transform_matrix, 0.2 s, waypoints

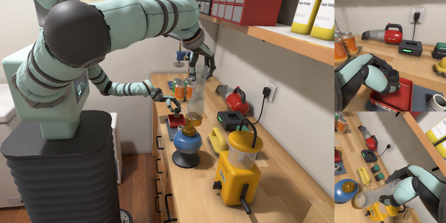R 473 -169 404, -1 1 -100, 91 41 0, 29, tips 12 18 104, 20 58 105, 4 60 105. L 483 187 85, 46 -54 -71, -76 -65 0, 22, tips 13 -21 104, 18 -55 105, 3 -56 105. Base. Camera 283 -778 622, 13 87 -48, 99 -13 4
right matrix: -0.405 0.914 -0.006 0.473 0.914 0.405 0.007 -0.169 0.009 -0.003 -1.000 0.404; gripper: 0.029; thumb: 0.012 0.018 0.104; index: 0.020 0.058 0.105; middle: 0.004 0.060 0.105
left matrix: 0.459 -0.762 0.457 0.483 -0.536 -0.648 -0.541 0.187 0.708 0.003 -0.706 0.085; gripper: 0.022; thumb: 0.013 -0.021 0.104; index: 0.018 -0.055 0.105; middle: 0.003 -0.056 0.105
base: 0.000 0.000 0.000

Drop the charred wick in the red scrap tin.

right matrix: -0.405 0.914 -0.007 0.473 0.914 0.405 0.008 -0.169 0.010 -0.003 -1.000 0.405; gripper: 0.014; thumb: 0.013 0.036 0.099; index: 0.019 0.051 0.103; middle: 0.004 0.050 0.101
left matrix: 0.457 -0.764 0.455 0.485 -0.538 -0.645 -0.543 0.188 0.708 0.003 -0.706 0.065; gripper: 0.007; thumb: 0.013 -0.026 0.103; index: 0.018 -0.052 0.104; middle: 0.003 -0.053 0.104
